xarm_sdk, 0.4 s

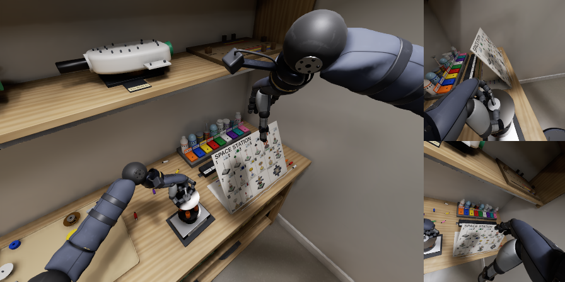R 493 -129 527, 0 0 -100, 100 0 0, 96, tips 15 -12 123, 21 106 124, 4 106 125, -13 107 122, -28 104 102. L 496 77 179, -31 -34 -89, -74 67 0, 14, tips 18 -26 106, 18 -67 108, 6 -44 66, -10 -42 59, -21 -41 53. Base. Head -2 41. Camera 135 -3 776, 76 -3 -65, -3 -100 0
right.set_servo_cartesian([492.7, -129.1, 527.5, -180.0, 0.0, 90.0])
right.set_gripper_position(850)
right.move_thumb(14.9, -12.0, 123.1)
right.move_index(21.1, 105.6, 124.2)
right.move_middle(3.9, 106.3, 125.3)
right.move_ring(-12.5, 106.7, 121.6)
right.move_little(-28.1, 104.4, 102.2)
left.set_servo_cartesian([496.1, 76.9, 179.0, 179.8, -27.5, -131.9])
left.set_gripper_position(125)
left.move_thumb(17.7, -26.4, 106.4)
left.move_index(17.8, -66.9, 107.8)
left.move_middle(6.4, -44.0, 66.0)
left.move_ring(-10.1, -42.1, 58.8)
left.move_little(-21.3, -40.8, 53.4)
base.move(0.0, 0.0, 0.0)
head.move(-2.0, 40.7)

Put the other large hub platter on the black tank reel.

right.set_servo_cartesian([492.6, -129.1, 527.5, -180.0, 0.0, 90.0])
left.set_servo_cartesian([496.4, 76.8, 141.7, 179.9, -27.4, -131.9])
left.set_gripper_position(94)
left.move_thumb(18.1, -27.9, 105.4)
left.move_index(18.2, -63.9, 106.7)
left.move_middle(6.3, -44.4, 65.8)
left.move_ring(-10.1, -42.0, 58.2)
left.move_little(-21.2, -40.8, 53.1)
base.move(0.2, 0.0, 0.0)
